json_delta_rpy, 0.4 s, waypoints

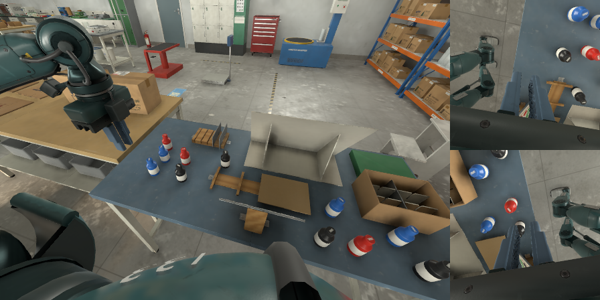R 330 -349 321, 0 0 -100, -100 0 0, 16. L 329 350 325, 1 0 -100, 100 0 1, 13. Base. Head 17 43. Camera 107 26 587, 70 22 -68, 30 -96 0

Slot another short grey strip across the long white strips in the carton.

{"right": {"position": {"x": 1.1, "y": -1.3, "z": -0.9}, "rotation": {"roll": 0.2, "pitch": -0.1, "yaw": 0.1}}, "left": {"position": {"x": 0.8, "y": -1.2, "z": 0.2}, "rotation": {"roll": 0.1, "pitch": 0.1, "yaw": 0.0}}, "base": {"forward": 3.9, "left": 5.6, "turn_left": 2.3}, "head": {"pan": -0.1, "tilt": 0.0}}
